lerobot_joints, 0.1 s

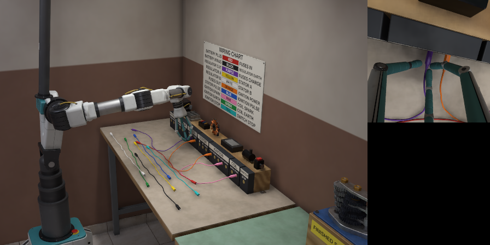R joints 108 19 -112 53 -83 76 -35, 772 -126 54, 20 -12 -97, -38 -93 3, 15, tips 0 -23 198, 8 5 200, -7 5 200. Torso joints 263. Base. Camera -322 -2151 997, 44 83 -34, 88 -47 0
{"j1.pos": 107.6, "j2.pos": 18.8, "j3.pos": -111.7, "j4.pos": 52.6, "j5.pos": -82.9, "j6.pos": 75.9, "j7.pos": -35.3, "grip.pos": 8, "thumb_x.pos": 0.0, "thumb_y.pos": -23.2, "thumb_z.pos": 198.3, "index_x.pos": 7.7, "index_y.pos": 4.9, "index_z.pos": 199.6, "middle_x.pos": -7.3, "middle_y.pos": 4.9, "middle_z.pos": 199.9, "t1.pos": 263.3, "forward.pos": 0.0, "left.pos": 0.0, "turn_left.pos": 0.0}

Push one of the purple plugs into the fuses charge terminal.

{"j1.pos": 107.7, "j2.pos": 18.8, "j3.pos": -111.7, "j4.pos": 52.7, "j5.pos": -82.8, "j6.pos": 75.9, "j7.pos": -35.2, "grip.pos": 9, "thumb_x.pos": 0.0, "thumb_y.pos": -27.0, "thumb_z.pos": 200.1, "index_x.pos": 7.3, "index_y.pos": 4.8, "index_z.pos": 199.6, "middle_x.pos": -7.4, "middle_y.pos": 4.6, "middle_z.pos": 200.1, "t1.pos": 263.3, "forward.pos": -0.1, "left.pos": 0.0, "turn_left.pos": 0.0}
